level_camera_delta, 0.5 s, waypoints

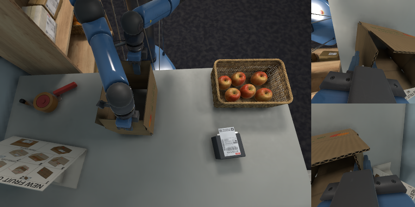R -126 656 108, -4 97 -25, -9 -25 -96, 7. L -100 656 370, -3 97 -24, -8 -24 -97, 25. Base. Camera 879, -3 95 30, 100 3 0

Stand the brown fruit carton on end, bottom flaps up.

R500506500499501499493 L528469505488502500499 B500500500
